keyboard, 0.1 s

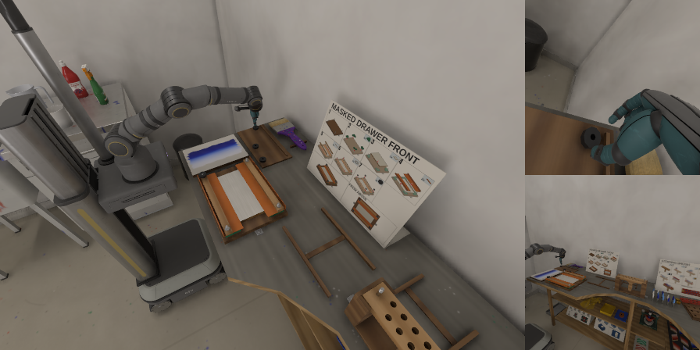R -68 647 1028, 0 100 0, 6 0 100, 24, tips 12 14 105, 13 64 105, 5 36 62. Base. Camera 703, -4 71 71, 100 5 0

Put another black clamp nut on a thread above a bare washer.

> a1 f6 w1
